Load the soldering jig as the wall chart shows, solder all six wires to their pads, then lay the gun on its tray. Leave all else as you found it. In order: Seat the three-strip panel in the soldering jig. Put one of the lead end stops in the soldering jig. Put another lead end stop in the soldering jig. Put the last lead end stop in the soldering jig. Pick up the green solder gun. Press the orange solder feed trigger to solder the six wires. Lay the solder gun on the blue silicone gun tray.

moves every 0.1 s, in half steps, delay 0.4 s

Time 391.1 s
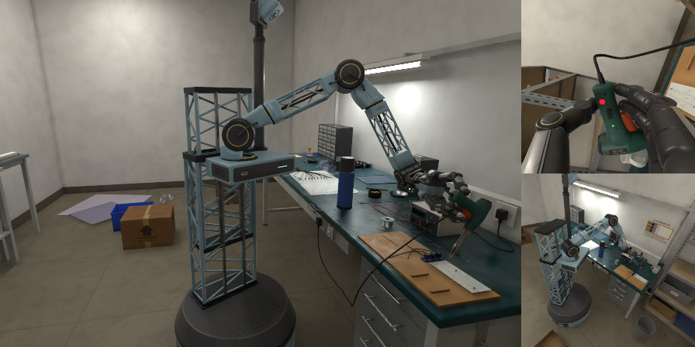C514 R656577471511504401480598502032t500473676i530519677m500528677r470562678e588479565

hold
hold
hold
hold
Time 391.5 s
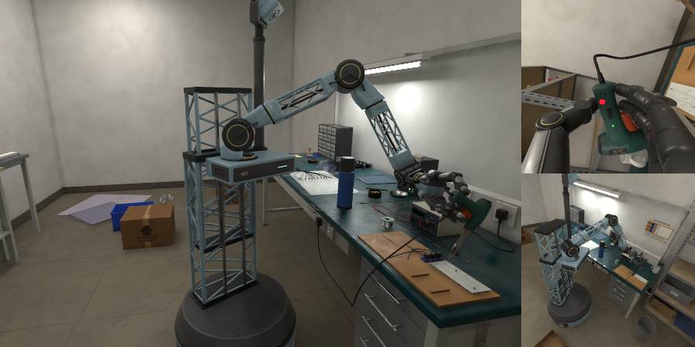C514 R656577471511504401480598502032t500473676i530519677m500528677r470562678e588479565

hold
hold
hold
hold
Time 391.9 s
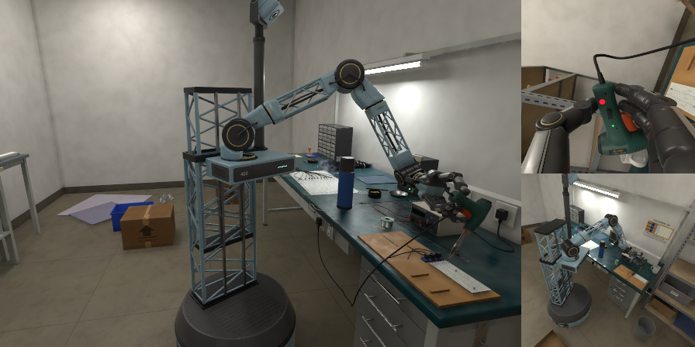C514 R656577471511504401480598502032t500473676i530519677m500528677r470562678e588479565

hold
hold
hold
hold
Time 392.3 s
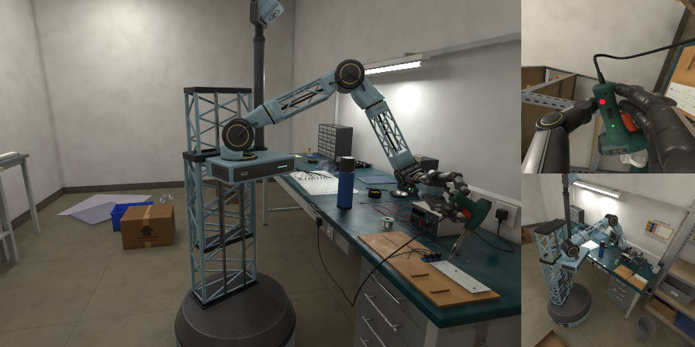C514 R656577471511504401480598502032t500473676i530519677m500528677r470562678e588479565

hold
hold
hold
hold
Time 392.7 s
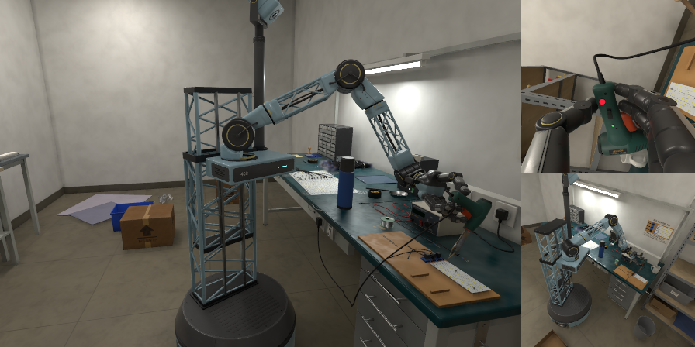C514 R656577471511504401480598502032t500473676i530519677m500528677r470562678e588479565

hold
hold
hold
hold
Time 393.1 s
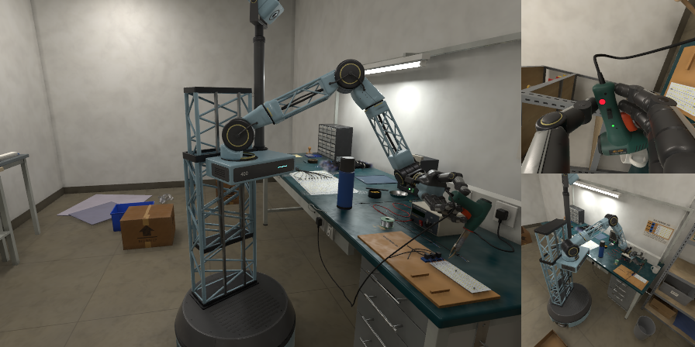C514 R656577471511504401480598502032t500473676i530519677m500528677r470562678e588479565

hold
hold
hold
hold
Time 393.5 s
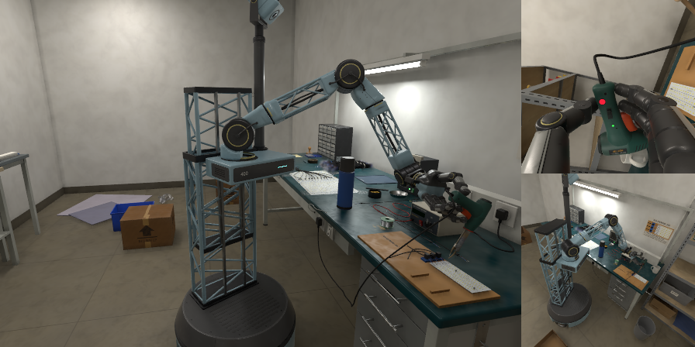C514 R656577471511504401480598502032t500473676i530519677m500528677r470562678e588479565

hold
hold
hold
hold
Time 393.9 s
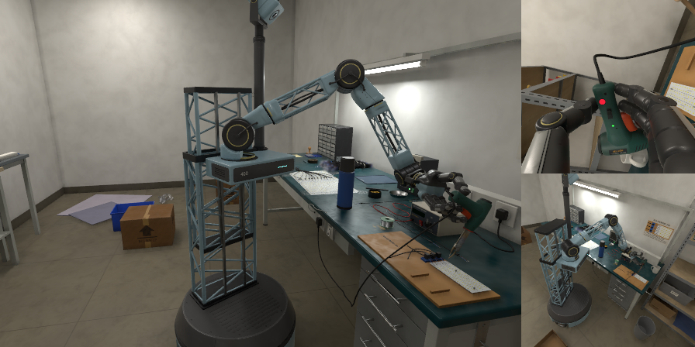C514 R656577471511504401480598502032t500473676i530519677m500528677r470562678e588479565

hold
hold
hold
hold
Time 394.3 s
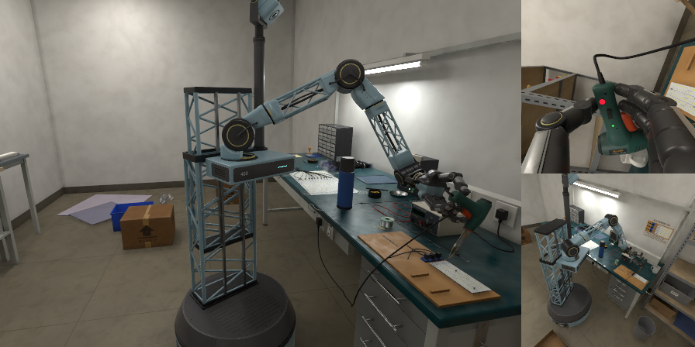C514 R656577471511504401480598502032t500473676i530519677m500528677r470562678e588479565

hold
hold
hold
hold
